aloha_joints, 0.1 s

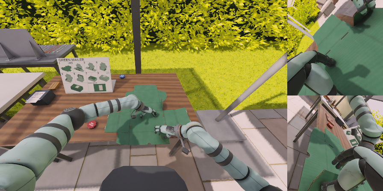R joints 6 39 -29 125 70 -63 -6, 334 -99 55, 11 22 -97, 43 87 24, 44, tips 13 11 105, 18 68 105, 3 68 105. L joints 62 25 -73 70 100 -47 -25, 479 -32 13, 1 -3 -100, -13 99 -3, 81, tips 13 9 102, 18 -88 105, 4 -90 105. Torso joints 290. Base. Head 0 42. Camera 112 0 620, 69 0 -72, 0 -100 0
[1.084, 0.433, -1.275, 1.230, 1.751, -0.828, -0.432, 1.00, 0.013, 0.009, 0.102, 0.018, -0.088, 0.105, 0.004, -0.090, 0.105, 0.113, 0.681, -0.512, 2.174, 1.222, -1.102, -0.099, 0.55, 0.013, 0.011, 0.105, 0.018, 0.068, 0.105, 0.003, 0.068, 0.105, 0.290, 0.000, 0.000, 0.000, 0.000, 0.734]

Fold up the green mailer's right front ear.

[1.075, 0.410, -1.280, 1.186, 1.758, -0.833, -0.456, 0.87, 0.013, 0.005, 0.103, 0.018, -0.089, 0.105, 0.003, -0.087, 0.107, 0.099, 0.609, -0.544, 2.102, 1.168, -1.069, -0.160, 0.53, 0.014, 0.013, 0.104, 0.018, 0.067, 0.105, 0.003, 0.068, 0.105, 0.290, 0.000, 0.000, 0.000, -0.002, 0.733]
